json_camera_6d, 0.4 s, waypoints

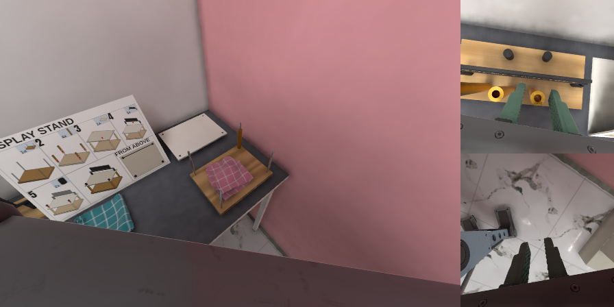R 313 666 599, 1 64 76, 99 11 -10, 22. L -758 193 469, -24 31 92, 83 -42 36, 36. Base. Head 8 50. Camera 1390, 0 -64 -77
{"right": {"position": [0.313, 0.666, 0.599], "rotation": [0.150, -0.757, 0.636, 0.989, 0.110, -0.102], "gripper": 0.022}, "left": {"position": [-0.758, 0.193, 0.469], "rotation": [-0.502, -0.851, 0.158, 0.832, -0.425, 0.356], "gripper": 0.036}, "base": [0.000, 0.000, 0.000], "head": [0.139, 0.872]}

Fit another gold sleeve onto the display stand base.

{"right": {"position": [0.313, 0.666, 0.599], "rotation": [0.150, -0.757, 0.636, 0.989, 0.110, -0.102], "gripper": 0.022}, "left": {"position": [-0.758, 0.195, 0.469], "rotation": [-0.502, -0.850, 0.157, 0.832, -0.425, 0.356], "gripper": 0.000}, "base": [0.000, 0.000, 0.000], "head": [0.139, 0.870]}
